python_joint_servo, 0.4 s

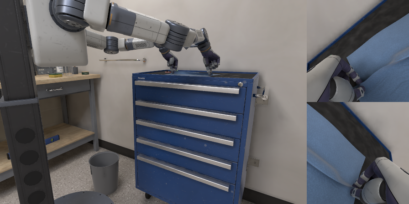R joints 76 15 -64 46 -135 63 -164, 795 -161 976, 4 -17 -98, 98 20 1, 0, tips 15 38 126, 17 52 126, 6 43 69, -10 40 61, -21 39 55. L joints 77 18 -76 70 43 -76 70, 721 78 974, 3 -8 -100, -96 -27 -1, 0, tips 16 -39 123, 17 -55 124, 7 -45 63, -10 -43 56, -22 -42 51. Torso joints 711. Base. Camera -78 -842 1057, 55 80 -23, 82 -57 0
right.servo_j([1.335, 0.255, -1.124, 0.807, -2.349, 1.095, -2.858])
right.gripper.move(0.000)
right.move_thumb(0.015, 0.038, 0.126)
right.move_index(0.017, 0.052, 0.126)
right.move_middle(0.006, 0.043, 0.069)
right.move_ring(-0.010, 0.040, 0.061)
right.move_little(-0.021, 0.039, 0.055)
left.servo_j([1.348, 0.315, -1.332, 1.223, 0.744, -1.322, 1.221])
left.gripper.move(0.000)
left.move_thumb(0.016, -0.039, 0.123)
left.move_index(0.017, -0.055, 0.124)
left.move_middle(0.007, -0.045, 0.063)
left.move_ring(-0.010, -0.043, 0.056)
left.move_little(-0.022, -0.042, 0.051)
torso.move(0.711)
base.move(0.000, 0.000, 0.000)

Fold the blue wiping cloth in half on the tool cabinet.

right.servo_j([1.357, 0.251, -1.120, 0.794, -2.333, 1.104, -2.880])
right.gripper.move(0.001)
right.move_thumb(0.016, 0.052, 0.121)
right.move_index(0.018, 0.041, 0.122)
right.move_middle(0.006, 0.043, 0.064)
right.move_ring(-0.010, 0.040, 0.058)
right.move_little(-0.021, 0.040, 0.052)
left.servo_j([1.367, 0.316, -1.323, 1.224, 0.748, -1.336, 1.209])
left.move_thumb(0.016, -0.042, 0.122)
left.move_index(0.017, -0.052, 0.123)
